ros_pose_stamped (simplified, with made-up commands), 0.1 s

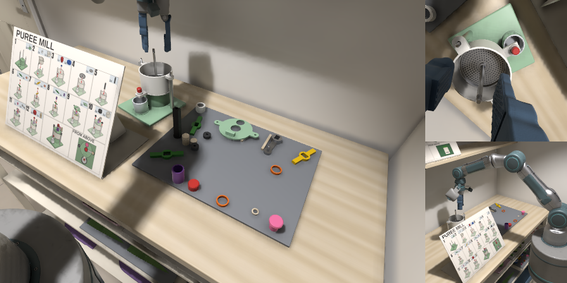R 648 233 233, 0 10 -100, -65 76 7, 47. Base. Camera 113 -322 546, 64 36 -68, 54 -84 6
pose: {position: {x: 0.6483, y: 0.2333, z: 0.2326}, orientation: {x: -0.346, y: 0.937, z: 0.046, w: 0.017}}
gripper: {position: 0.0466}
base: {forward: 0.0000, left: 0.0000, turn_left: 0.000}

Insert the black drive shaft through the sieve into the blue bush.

pose: {position: {x: 0.6246, y: 0.1844, z: 0.2232}, orientation: {x: -0.470, y: 0.880, z: 0.052, w: 0.041}}
gripper: {position: 0.0245}
base: {forward: 0.0001, left: -0.0002, turn_left: 0.000}
